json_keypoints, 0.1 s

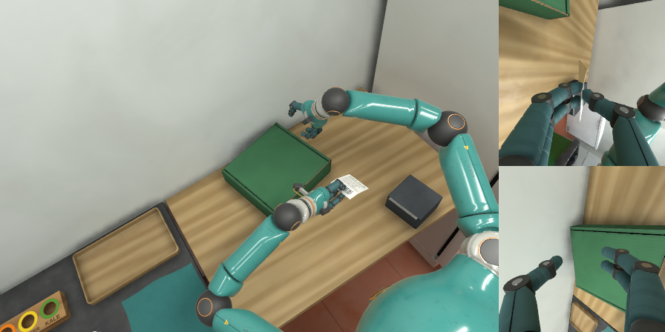R 710 -145 213, 56 12 -82, -80 -16 -57, 57, tips 0 -38 146, 12 37 147, -12 37 147. L 457 -105 175, 11 -87 -49, 6 -48 87, 0, tips 0 7 145, 12 -6 146, -12 -6 146. Base. Camera 53 297 1189, 52 -19 -83, -53 -83 -15
{"right": {"points": [643.2, -159.3, 311.9, 741.5, -138.7, 235.6, 679.2, -151.2, 191.3], "thumb": [0.0, -37.9, 145.6], "index": [11.5, 36.8, 146.9], "middle": [-11.5, 36.5, 146.8]}, "left": {"points": [443.9, -1.4, 233.6, 457.7, -110.2, 183.9, 456.6, -100.6, 166.4], "thumb": [0.0, 7.4, 145.0], "index": [11.5, -5.5, 146.3], "middle": [-11.5, -5.7, 145.7]}, "base": [0.0, 0.0, 0.000]}

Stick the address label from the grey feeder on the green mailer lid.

{"right": {"points": [643.3, -159.3, 311.8, 741.4, -138.7, 235.5, 679.4, -151.1, 191.4], "thumb": [0.0, -37.7, 145.6], "index": [11.5, 37.2, 147.0], "middle": [-11.5, 36.2, 146.8]}, "left": {"points": [464.0, 12.9, 233.6, 478.1, -95.9, 183.8, 476.9, -86.2, 166.4], "thumb": [0.0, -2.7, 140.3], "index": [11.5, 1.8, 142.5], "middle": [-11.5, -0.6, 143.7]}}
